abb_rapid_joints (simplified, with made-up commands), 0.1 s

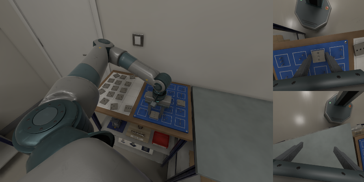R joints -31 135 29 114 122 -67 41, 519 -344 251, 0 0 -100, 0 100 0, 128. L joints 89 49 -105 131 -101 79 -73, 451 222 25, 0 0 -100, -42 91 0, 58. Torso joints 733. Base. Head 44 44. Camera 114 56 582, 51 49 -70, 69 -72 0
T_ROB_R: MoveAbsJ [-30.8,135.1,29.3,113.8,122.5,-67.4,40.6], v10, fine, tool0;
T_ROB_R: g_MoveTo 128.0;
T_ROB_L: MoveAbsJ [89.5,49.4,-105.0,130.9,-100.6,78.6,-72.9], v10, fine, tool0;
T_ROB_L: g_MoveTo 57.8;
Set_torso [733.4];
Set_base [0.0,0.0,0.0];
Set_head [43.7,44.4];

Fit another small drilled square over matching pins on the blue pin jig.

T_ROB_L: MoveAbsJ [90.5,49.7,-104.3,131.4,-99.2,79.3,-72.9], v40, fine, tool0;
Set_base [-0.1,0.1,0.0];
